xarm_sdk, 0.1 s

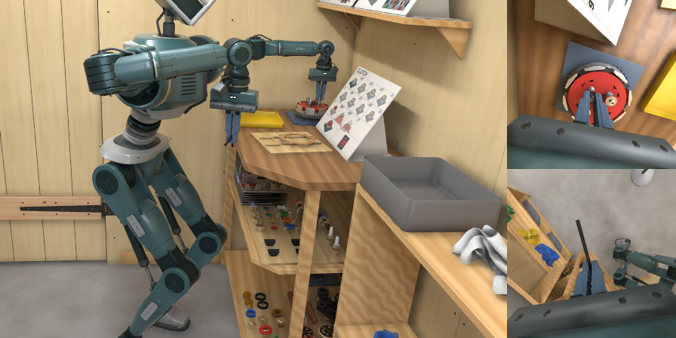R 381 -356 1027, 0 0 -100, -99 -13 0, 4. L 434 643 948, 0 -1 -100, -88 -47 1, 9. Base. Camera 758 -1472 1388, -25 90 -35, 95 30 7
right.set_servo_cartesian([381.4, -356.2, 1026.7, 179.9, -0.2, -82.5])
right.set_gripper_position(31)
left.set_servo_cartesian([433.5, 642.9, 948.3, 179.7, -0.2, -61.8])
left.set_gripper_position(66)
base.move(0.0, 0.0, 0.0)

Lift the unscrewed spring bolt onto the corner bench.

right.set_servo_cartesian([381.6, -356.1, 1026.8, 179.9, -0.2, -82.5])
right.set_gripper_position(4)
left.set_servo_cartesian([434.2, 643.6, 948.3, 179.7, -0.2, -31.3])
left.set_gripper_position(0)
base.move(-0.1, 0.0, 0.0)
